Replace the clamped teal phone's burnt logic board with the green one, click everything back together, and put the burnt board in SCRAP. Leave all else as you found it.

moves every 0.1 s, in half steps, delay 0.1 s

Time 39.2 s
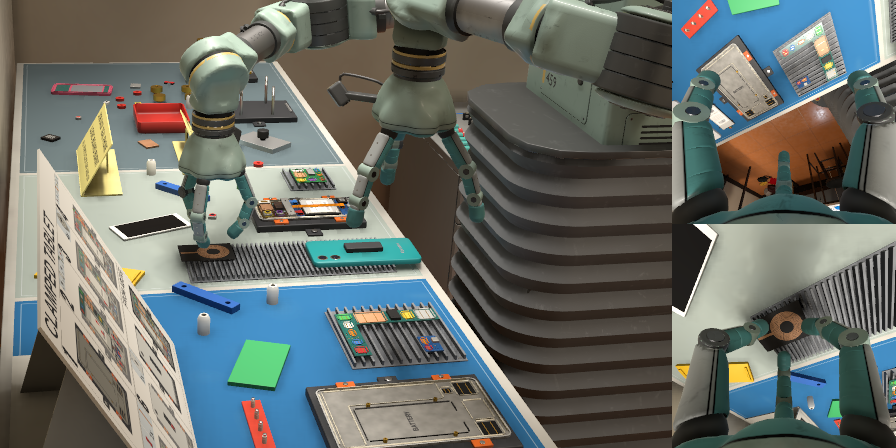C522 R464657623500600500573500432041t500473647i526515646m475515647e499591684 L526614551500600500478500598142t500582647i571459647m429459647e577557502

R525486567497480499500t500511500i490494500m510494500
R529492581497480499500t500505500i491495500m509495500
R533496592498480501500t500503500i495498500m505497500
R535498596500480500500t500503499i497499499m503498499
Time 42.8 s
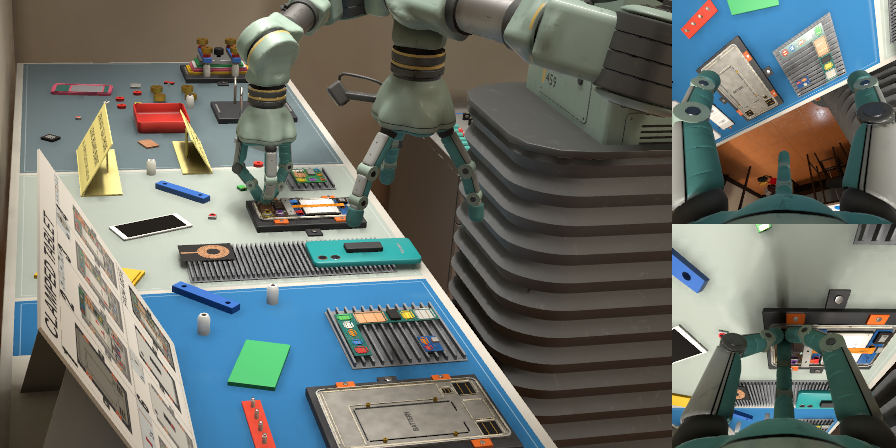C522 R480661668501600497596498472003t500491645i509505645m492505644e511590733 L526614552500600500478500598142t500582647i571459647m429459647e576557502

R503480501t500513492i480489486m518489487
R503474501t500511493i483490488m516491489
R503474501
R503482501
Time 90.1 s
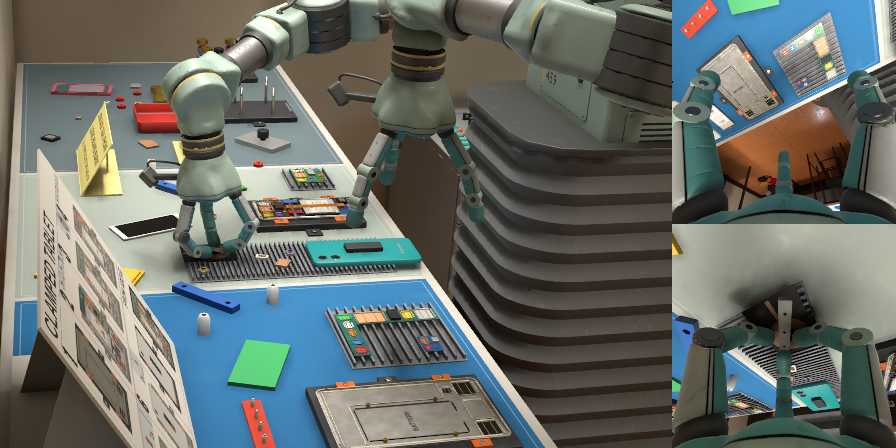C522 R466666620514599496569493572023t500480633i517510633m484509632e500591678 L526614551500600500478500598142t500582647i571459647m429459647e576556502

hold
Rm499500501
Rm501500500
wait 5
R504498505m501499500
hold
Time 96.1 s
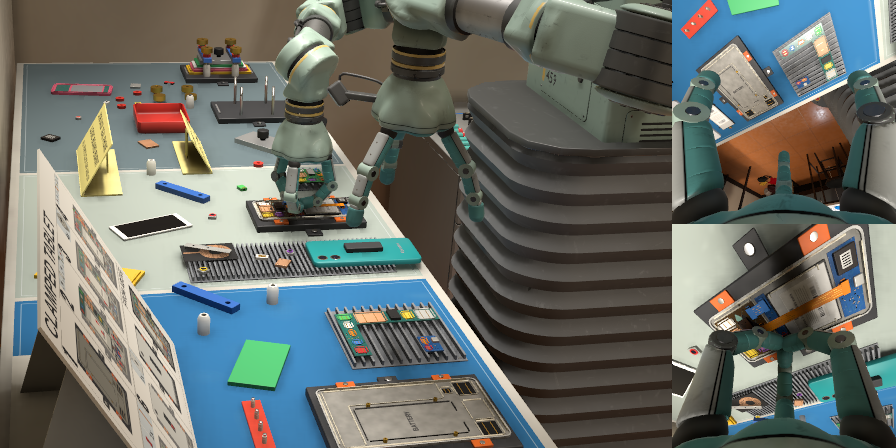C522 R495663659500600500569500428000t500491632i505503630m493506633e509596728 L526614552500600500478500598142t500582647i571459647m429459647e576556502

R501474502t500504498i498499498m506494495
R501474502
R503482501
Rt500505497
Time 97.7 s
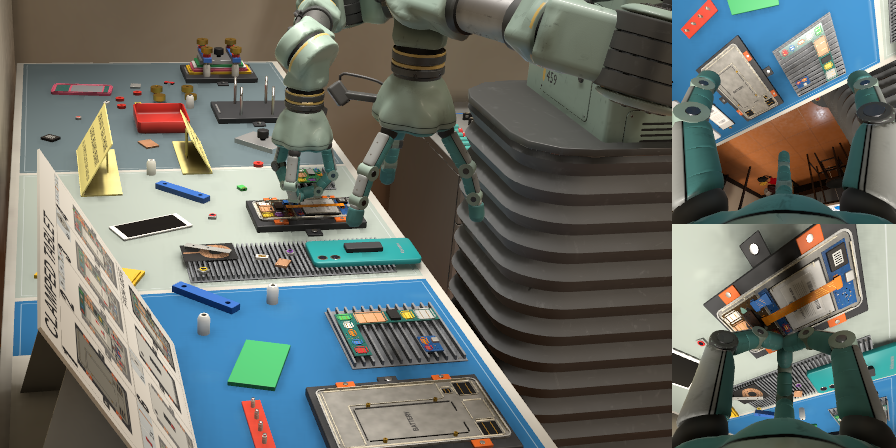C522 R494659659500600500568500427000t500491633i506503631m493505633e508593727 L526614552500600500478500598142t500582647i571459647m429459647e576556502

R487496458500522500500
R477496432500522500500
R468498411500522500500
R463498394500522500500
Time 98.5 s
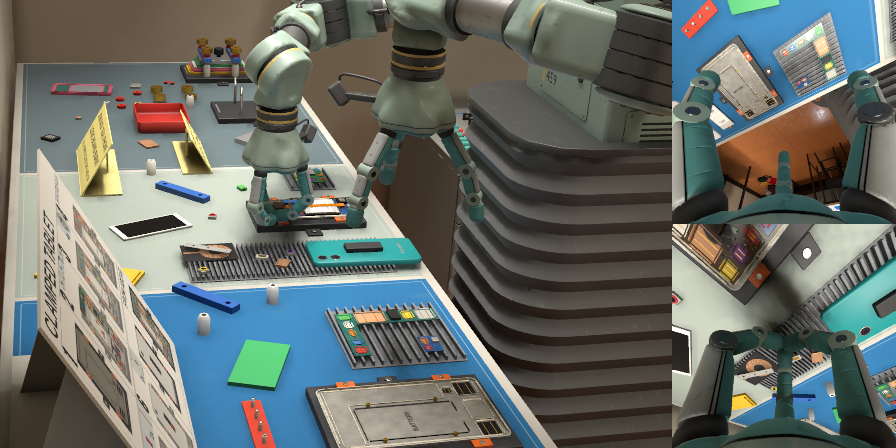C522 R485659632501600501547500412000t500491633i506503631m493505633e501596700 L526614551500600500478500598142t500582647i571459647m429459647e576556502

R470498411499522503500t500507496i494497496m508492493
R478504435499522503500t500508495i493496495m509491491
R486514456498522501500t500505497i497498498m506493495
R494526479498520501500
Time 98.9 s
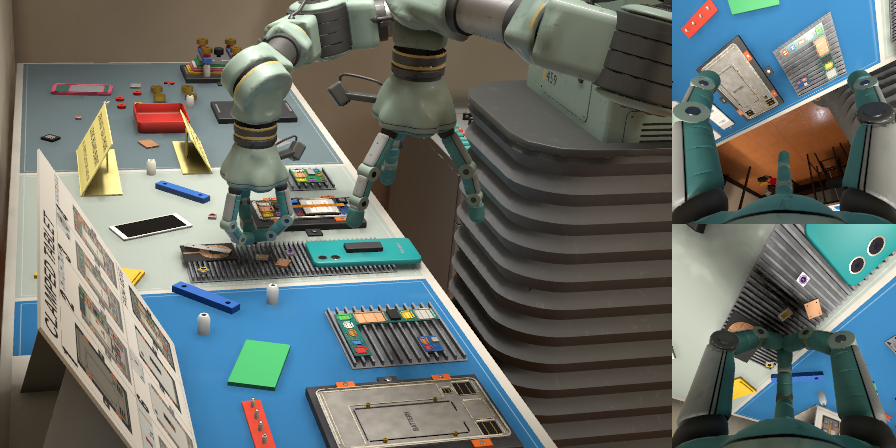C522 R478659615501600501534500406000t500491633i506503631m493505633e500596682 L526614551500600500478500598142t500582647i571459647m429459647e576556502

R497532493498516501500
R500530500i496498497m506493494
R501524502t500504497i497499498m505494495
Rt500501499i499500499m502498498
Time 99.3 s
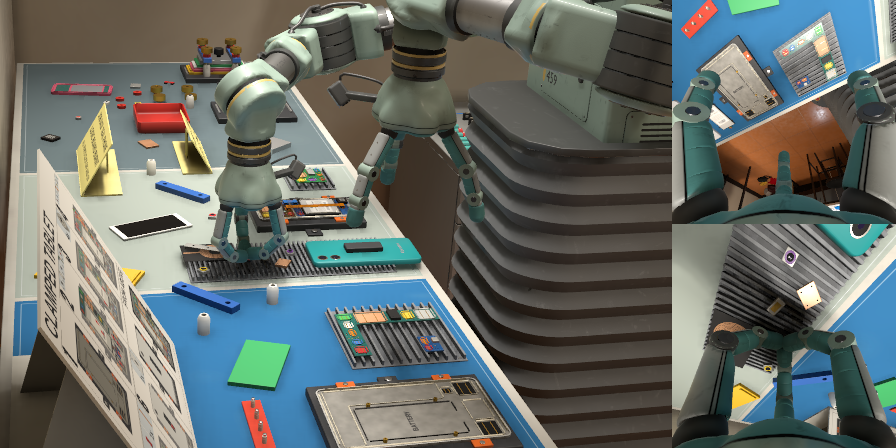C522 R477664612501600500524500403000t500491634i506503631m493505633e502600678 L526614551500600500478500598142t500582647i571459647m429459647e576556502

R503506503t500499500i501500500m499500500
Rt500498500i502501500m498501500
Rt500496500i503502500m497502500
Rt500495500i504502500m496503500
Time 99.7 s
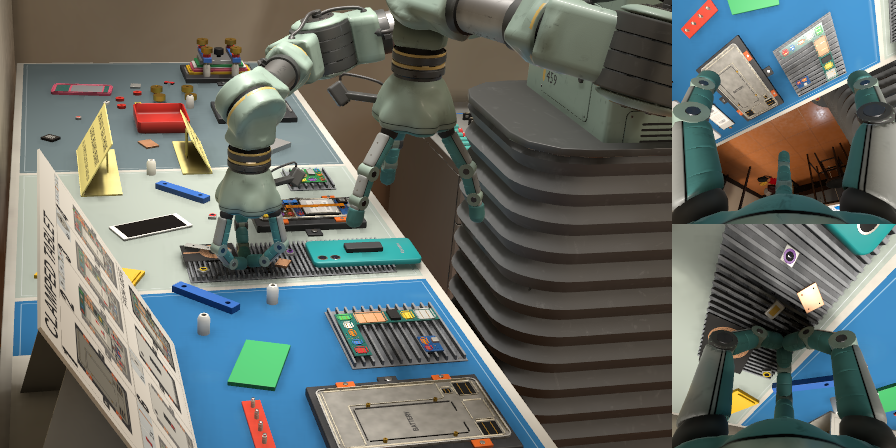C522 R477666612500600500524500403002t500490634i507503631m492505633e502601678 L526614551500600500478500598142t500582647i571459647m429459647e576556502

Rt500491500i508505501m492504500
Rt500493499
Rt500496499i506504501
hold
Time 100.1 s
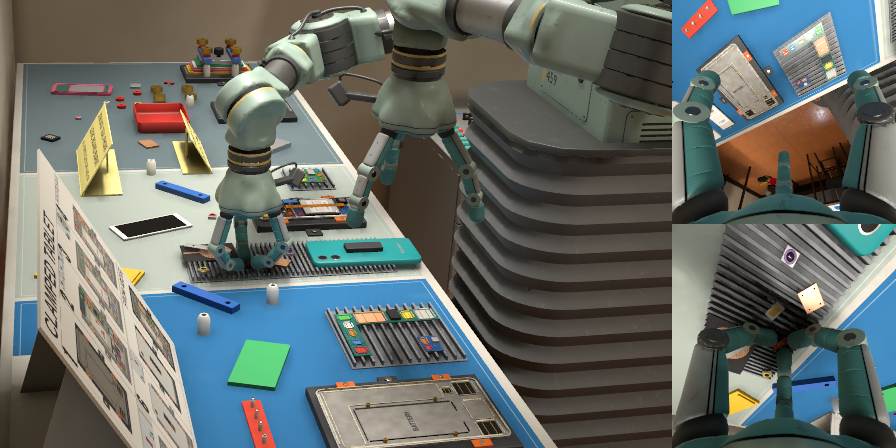C522 R477667612500600500524500403018t500482633i513507632m485509633e502601678 L526614551500600500478500598142t500582647i571459647m429459647e576556502

hold
Rm500500499
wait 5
R502496504
hold
hold
R503486501
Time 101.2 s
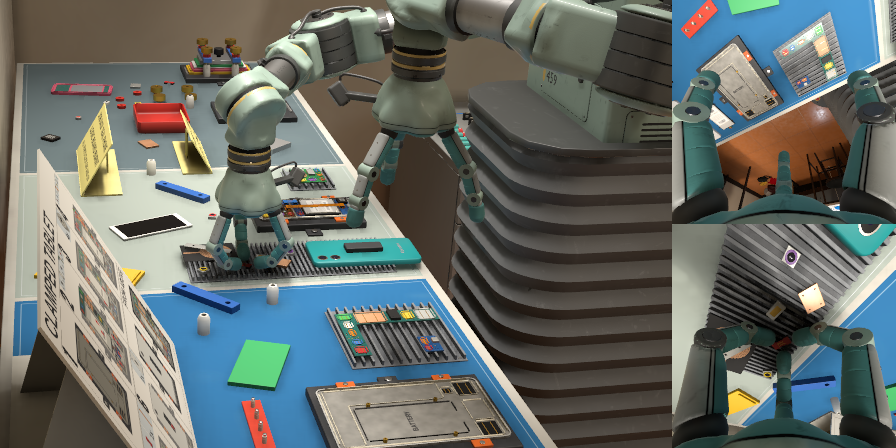C522 R477666612500600500524500403022t500481633i516510632m484510632e502601678 L526614551500600500478500598142t500582647i571459647m429459647e576556502

R503476503t500504500i497498500m503498500
R503464507500494500500t500502499i497498499m503498499
R505460517500488500500t500503500i498499500m502499500
R511464537500482500500t500502499i497498498m503498498
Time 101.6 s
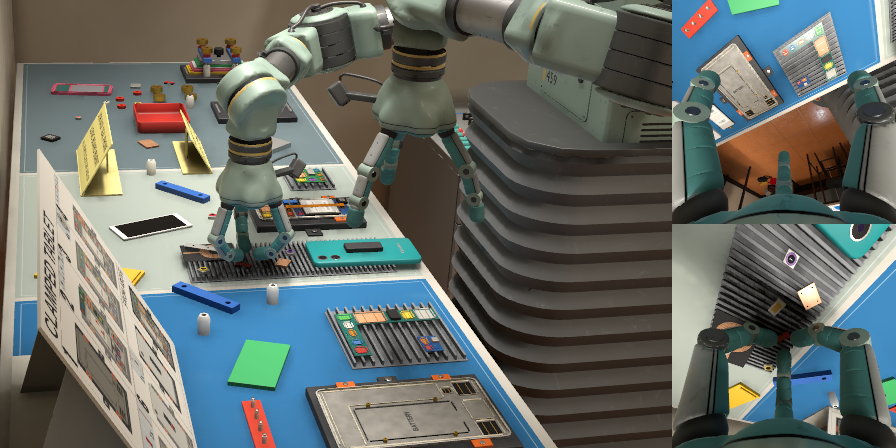C522 R477662612500600500526500403017t500483632i514508632m486508632e501599679 L526614551500600500478500598142t500582647i571459647m429459647e576556502

R514474557500480500500t500506497i493496495m507496495
R520488582500480500500t500501500i499499500m501499500
R526494602500480500500t500503499i496498498m504498498
R530498615500480500500t500498502i503502503m497502503
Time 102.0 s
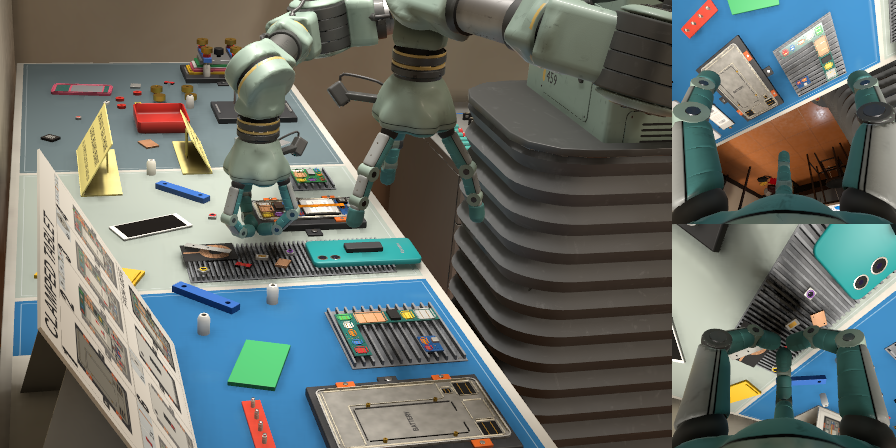C522 R480658623500600500538500407009t500487631i510506630m490506630e500596688 L526614551500600500478500598142t500582647i571459647m429459647e576556502

R532498621502480499500
R532498621502480499500
R531498619500480500500
R530498617499480498500
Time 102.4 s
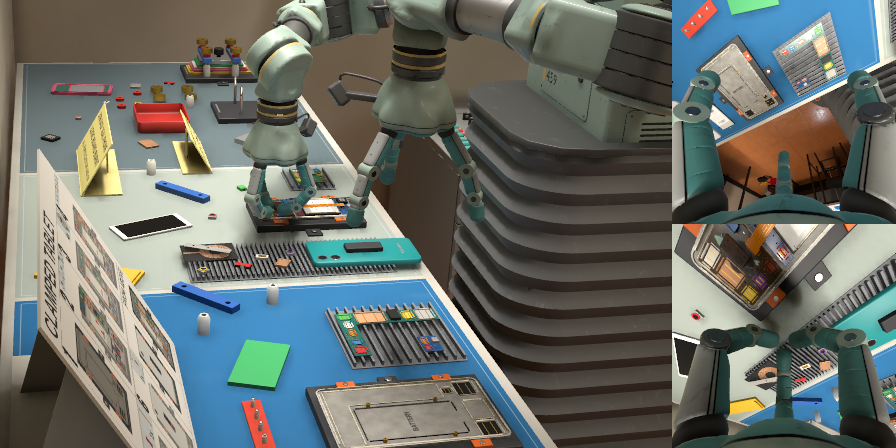C522 R485658644499600500549501413013t500485632i513507632m487507632e503595710 L526614552500600500478500598142t500582647i571459647m429459647e577556502

R529498614499480498500
R525498600502480499500
R522500582502480499500
R516504556502480499500
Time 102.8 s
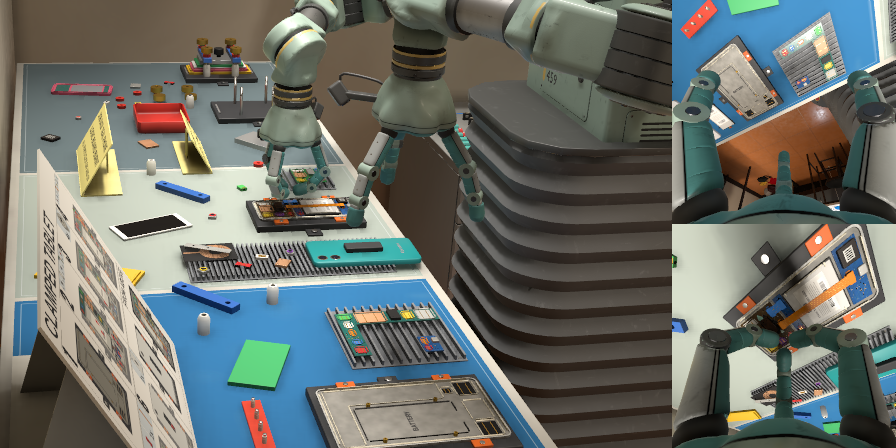C522 R490658664500600500560500420014t500485632i513507632m487507632e510593730 L526614552500600500478500598142t500582647i571459647m429459647e577557502

R509512533500480500500
R506520515500484500500
R504526505500490500500
R503524501
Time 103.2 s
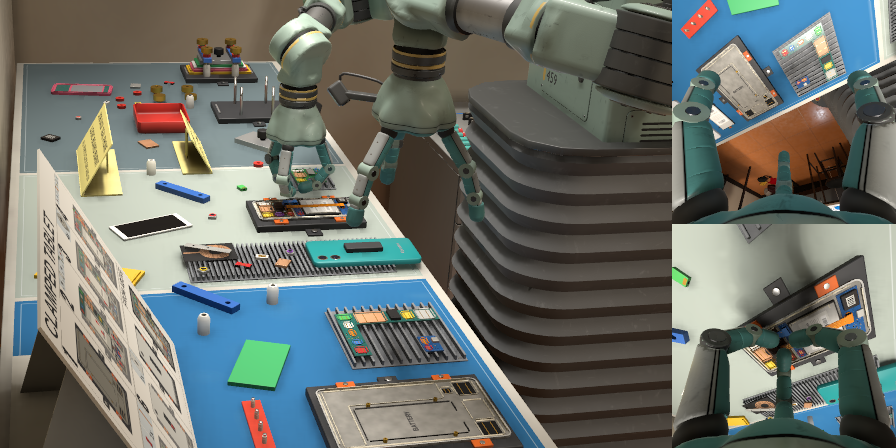C522 R492661670500600500569500427014t500485632i513507632m487507632e513593736 L526614552500600500478500598142t500582647i571459647m429459647e576556502

R502520499
R500512500
hold
hold
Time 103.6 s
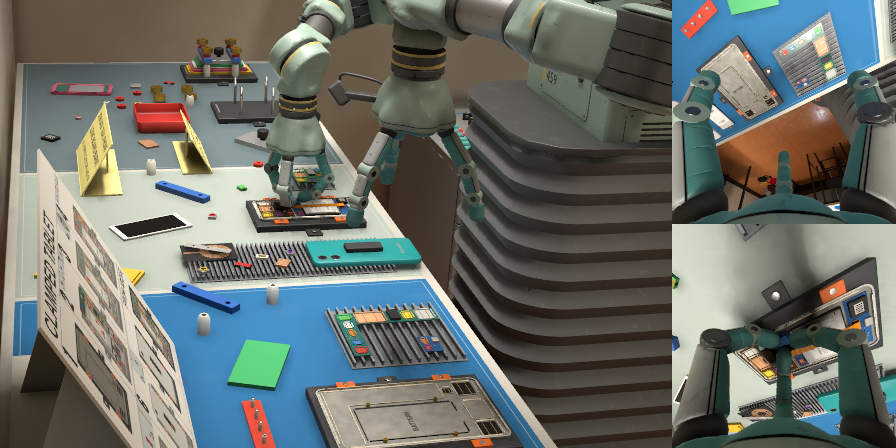C522 R492665670500600500569500428014t500485632i513507632m487508632e514595736 L526614552500600500478500598142t500582647i571459647m429459647e576556502

R503500501t500504500i497499501m503498501
Rt500505500i497498501
Rt500499500i497498501m504498501
Rt500498500i496498501m504498500
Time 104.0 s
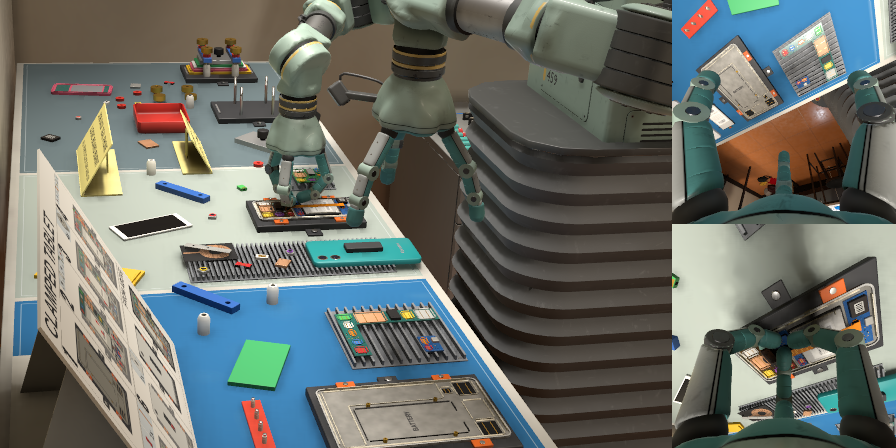C522 R492665670500600500569500428008t500488633i510506632m489506633e514595736 L526614552500600500478500598142t500582647i571459647m429459647e576556502

Rt500501499i500500501m501499499
Rt500506497i496498497m504497496
Rt500510495i492495493m508495492
Rt500510494i489494492m511493491
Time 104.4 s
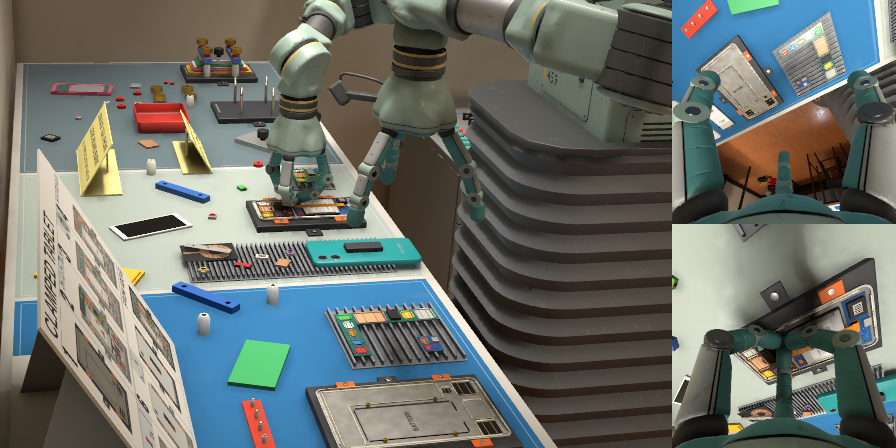C522 R492665670500600500569500428005t500488632i508505631m491505632e514595736 L526614552500600500478500598142t500582647i571459647m429459647e576557502

Rt500507496i494496496m509494493
Rt500507495i495497496m510492491
Rt500508495i494497495
R502494499i495497496m509492492
R502490499t500507496i496498497m508493493
R502486499t500506497i497499498m507493494
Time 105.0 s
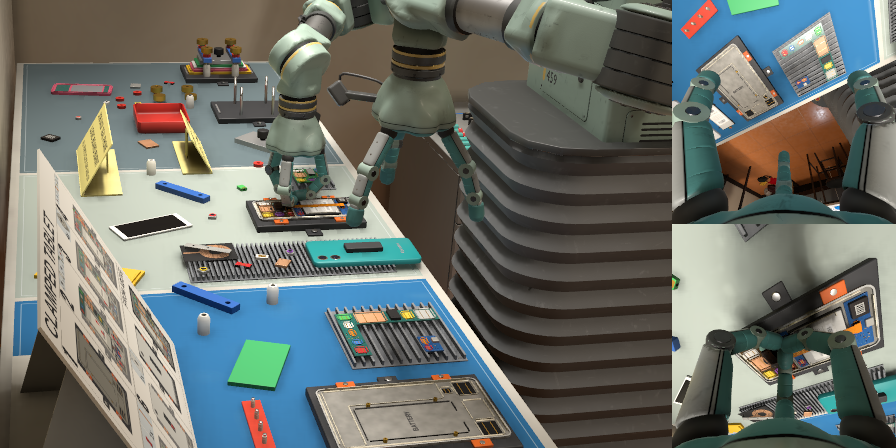C522 R492665670500600500569500428001t500490632i505502629m492506632e514595736 L526614552500600500478500598142t500582647i571459647m429459647e576556502

R502482499t500507496i496498497m508492493
R502480499t500508495i495497496m510492492
R503482501t500506495m508494493
R501478502t500504497i498499499m505496496
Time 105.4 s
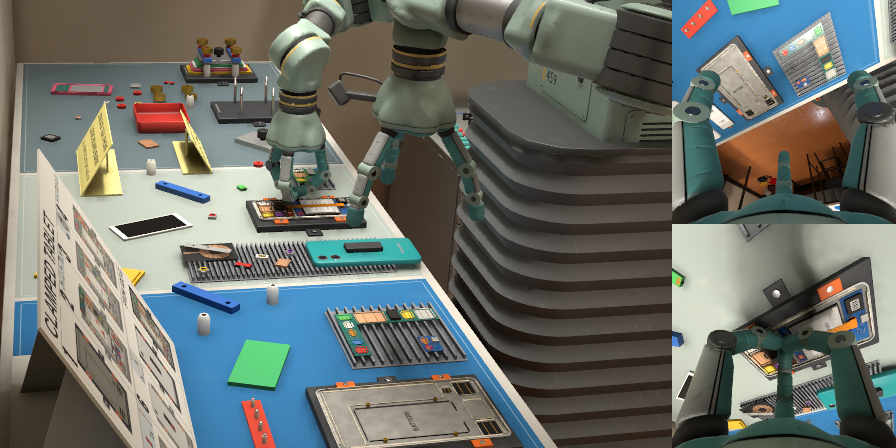C522 R492663670500600500569500428001t500491632i505503630m492506632e513594736 L526614552500600500478500598142t500582647i571459647m429459647e576556502

R501472502m505495496
R501478502t500504498
hold
hold
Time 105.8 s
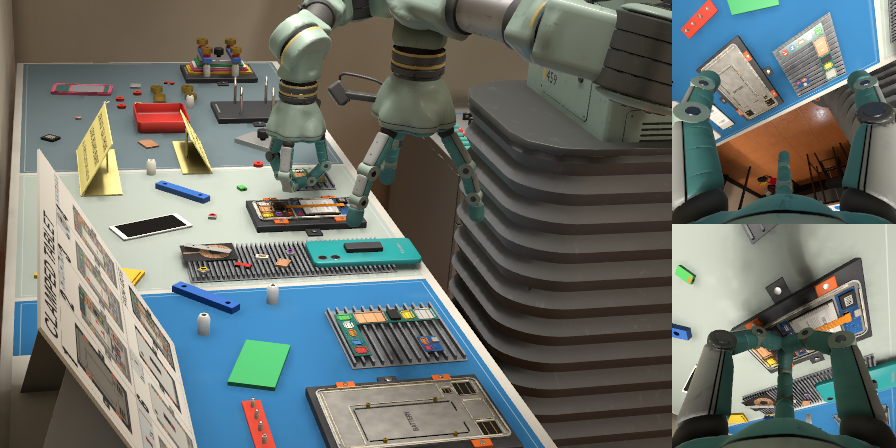C522 R492659670500600500569500428001t500491632i505503630m492506632e513592737 L526614552500600500478500598142t500582647i571459647m429459647e576556502

hold
hold
hold
R502498499
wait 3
R500496496
R497496488
R492496471
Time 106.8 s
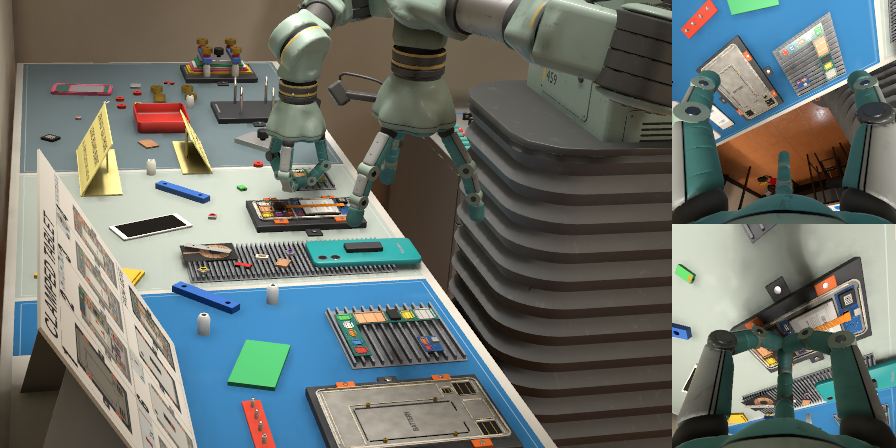C522 R492659669500600500569500428001t500491632i505503630m492506632e513592736 L526614552500600500478500598142t500582647i571459647m429459647e576556502

R486496450
R477496423
R468496401
R464498385
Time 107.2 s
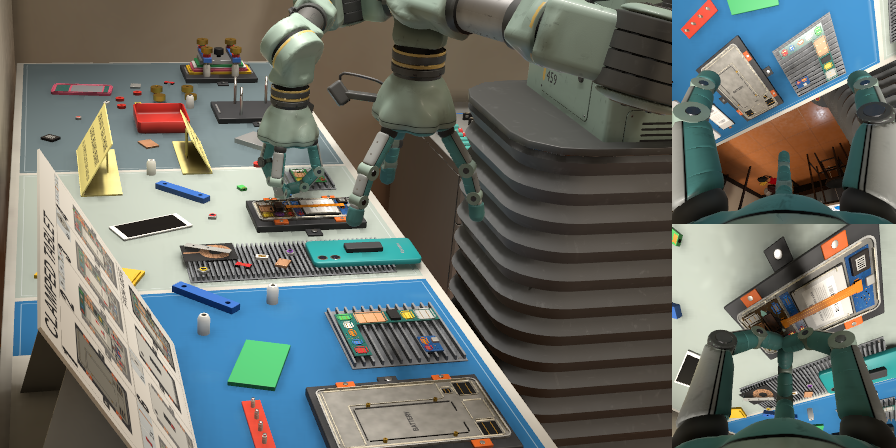C522 R488658659500600500569500428001t500491632i505503630m492506632e509592729 L526614552500600500478500598142t500582647i571459647m429459647e576556502

R464498379
R466498384
R469498396t500506497i496498498m506495495
R474502420t500507496i495498497m508494494
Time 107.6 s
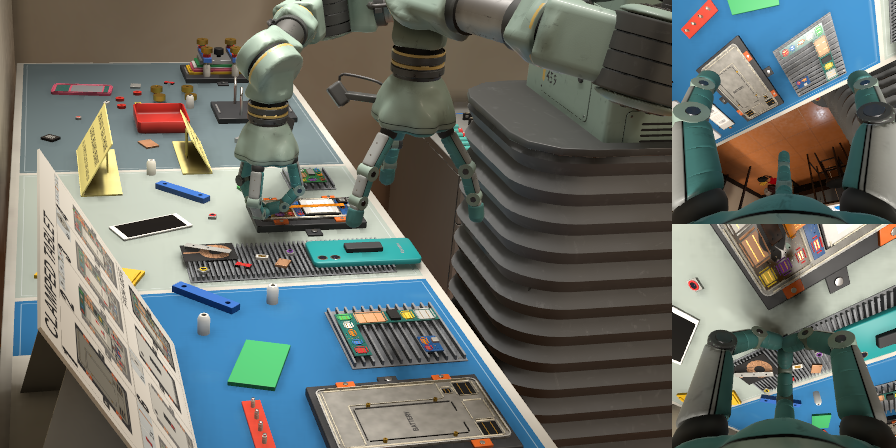C522 R481659638501600501569500428001t500491632i505503630m492506632e502593708 L526614551500600500478500598142t500582647i571459647m429459647e576556502

R482510445t500504497i498499498m505495496
R491522471t500505497i497498498
R498534490m506494496
R502534499
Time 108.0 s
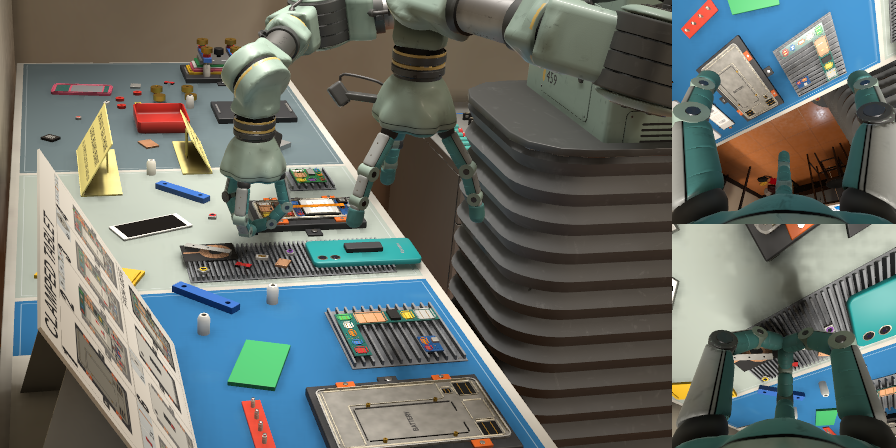C522 R478661628500600500569500428001t500491633i505503630m492506633e500594695 L526614551500600500478500598142t500582647i571459647m429459647e576556502

R501528502t500504498i498499499m504496497
Rt500501499i499500499m501499498
Rt500499500i501500500m499501500
R503498503t500498500i502501500m498501500
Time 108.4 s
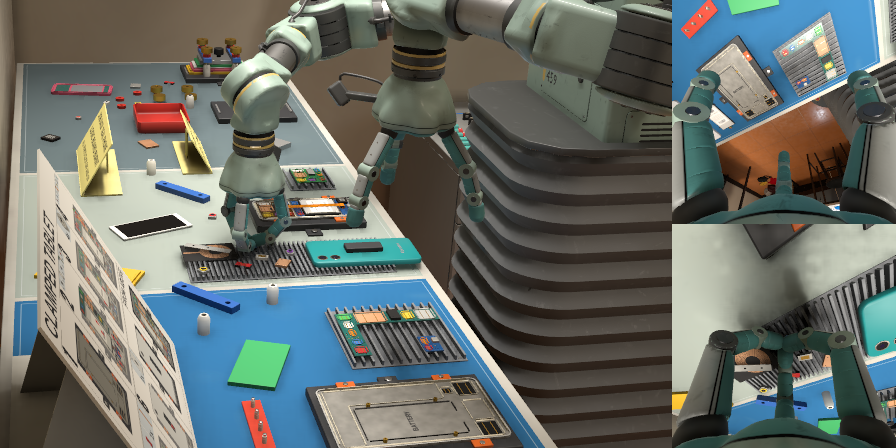C522 R478666628500600500569500428001t500491633i505503631m492506633e501598694 L526614551500600500478500598142t500582647i571459647m429459647e576556502

R503498503t500496500i503502500m497502500
Rt500495500i504503500m496502500
Rt500491500i509505501m490505500
Ri509505502m490504500
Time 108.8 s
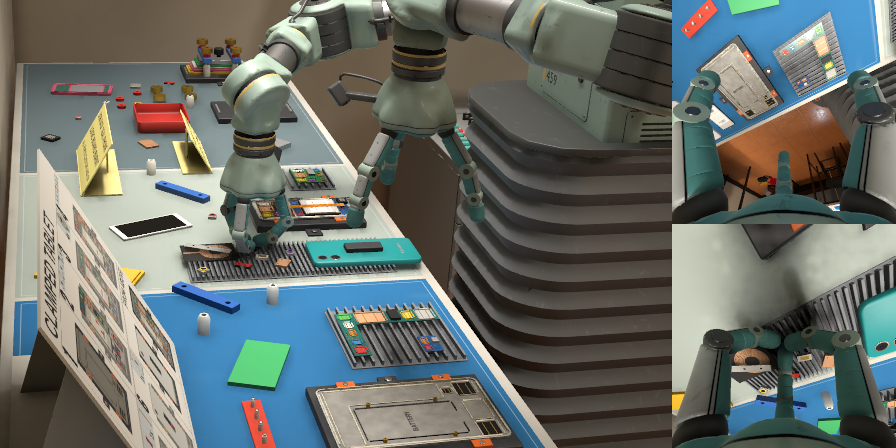C522 R478666628500600500569500428010t500486633i509505631m489508633e501598694 L526614551500600500478500598142t500582647i571459647m429459647e576556502

Rm491503499
Rm494502499
Rm496501500
Rm498500500
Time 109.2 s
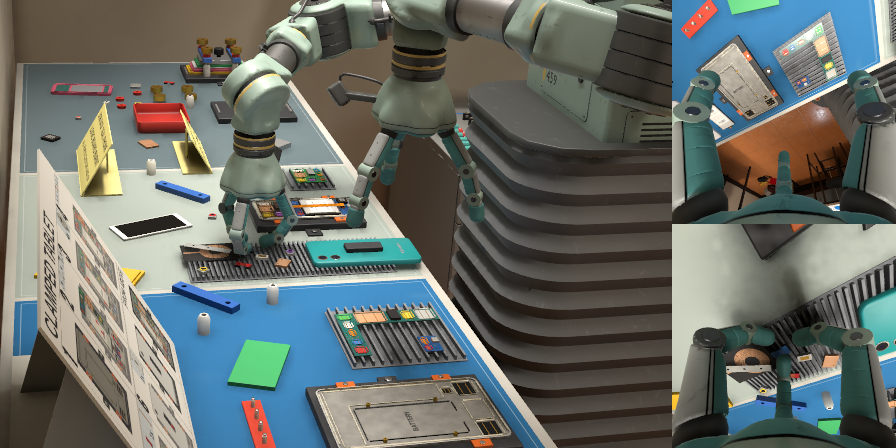C522 R478666628500600500569500428027t500480633i517510632m479512632e501598694 L526614551500600500478500598142t500582647i571459647m429459647e576556502

Rm500499500
Rm502499500
hold
Rm503499501
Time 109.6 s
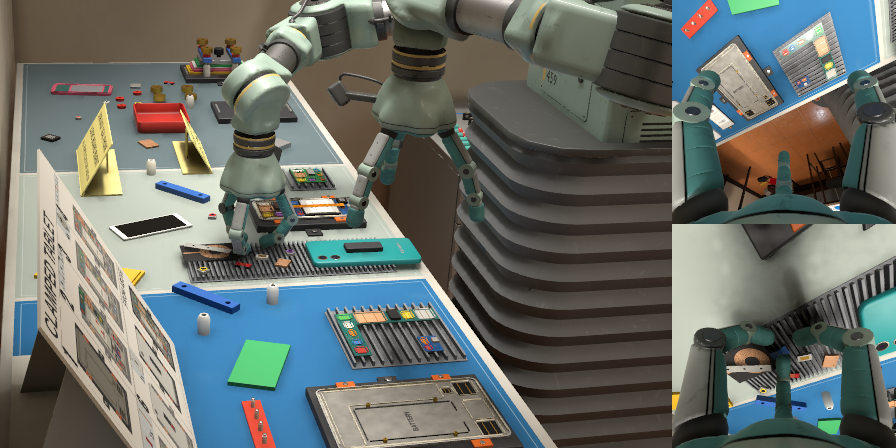C522 R478666628500600500569500428027t500480633i517510632m479511632e501598694 L526614551500600500478500598142t500582647i571459647m429459647e576556502

Rm503499501
hold
Rm502499500
hold
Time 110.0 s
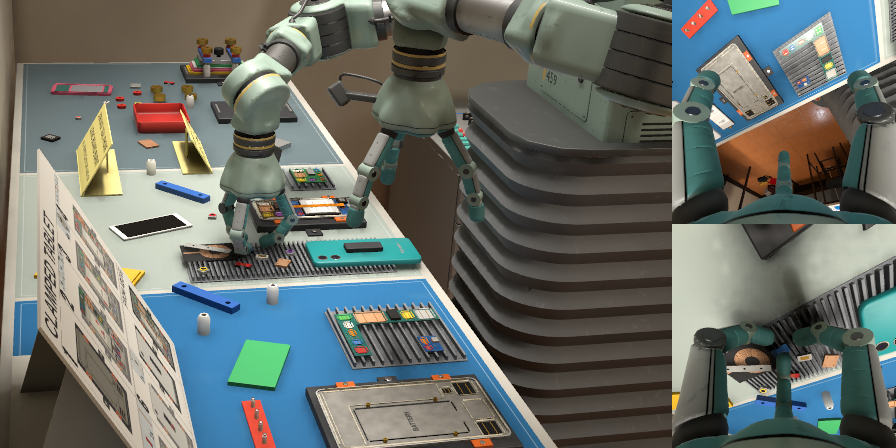C522 R478666628500600500569500428025t500480633i517510632m482510633e501598694 L526614551500600500478500598142t500582647i571459647m429459647e576556502

hold
Rm501500500
R503496501
R503486501
R503476503t500503499i498499500m503498500
R504464509501500497500i497498499m503498499
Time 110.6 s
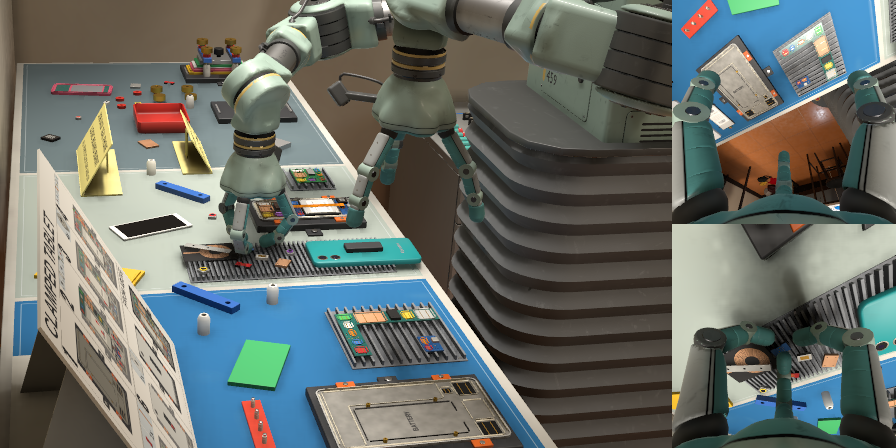C522 R478666628500600500569500428024t500480633i517510632m483510633e501598694 L526614551500600500478500598142t500582647i571459647m429459647e576556502

R508458519502500495500t500504498i494497497m505497497
R517464536501500493500t500506497i492495495m508495495
R528476558501500493500
R540490583501500493500t500498502i503502503m497502503
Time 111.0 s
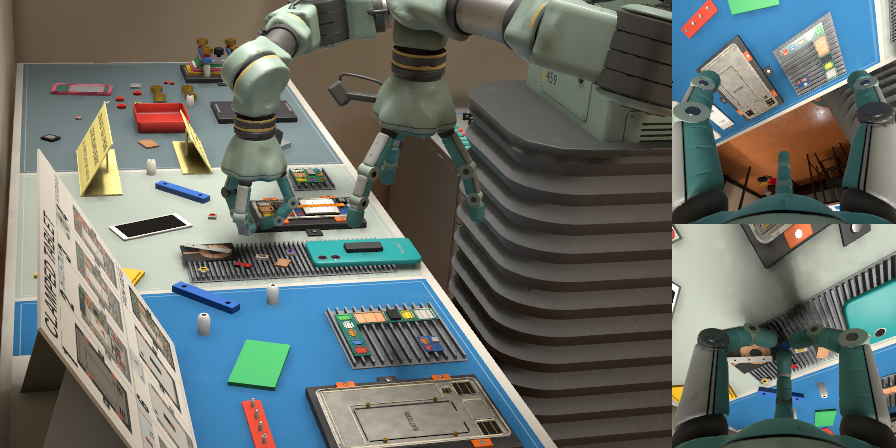C522 R479660630502600501569499428013t500485631i511507630m488507630e500594697 L526614551500600500478500598142t500582647i571459647m429459647e576556502

R545494600501500493500i505503504m494504504
R551498611501500493500i506504504m493505505
R554498612501500493500i502501502
R549498601501500493500i501500500
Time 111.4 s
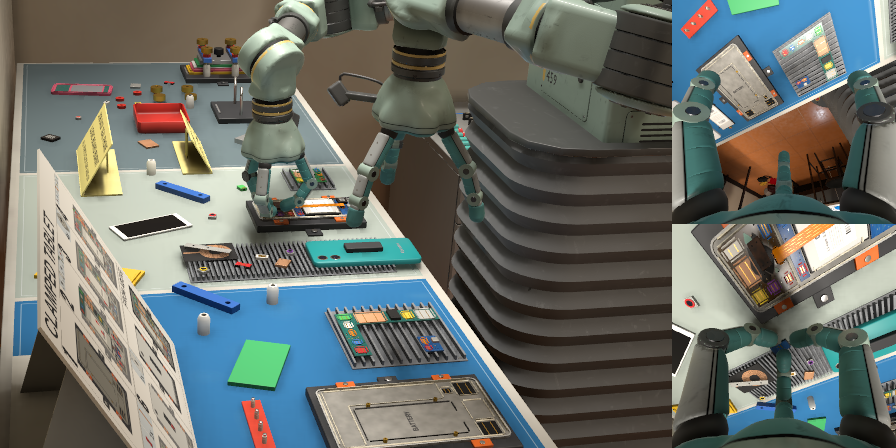C522 R487658647506600502569497428018t500483633i514508632m485508633e503593713 L526614551500600500478500598142t500582647i571459647m429459647e576556502

R541498585501500493500
R529504560503500492500
R519510537503500492500m500500499
R509518518m501500499
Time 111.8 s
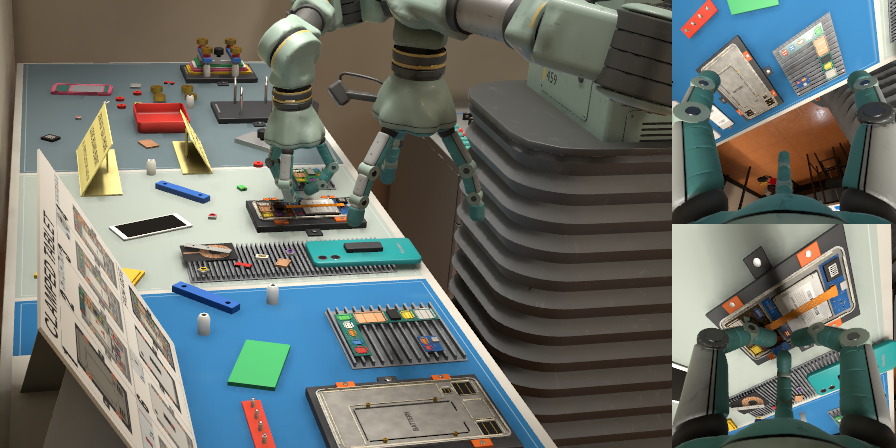C522 R495659663510599502569495428020t500483633i515508633m483510634e509592728 L526614552500600500478500598142t500582647i571459647m429459647e576556502

R505524507500500496500
R503526501m501499499
R502522499m502499499
hold
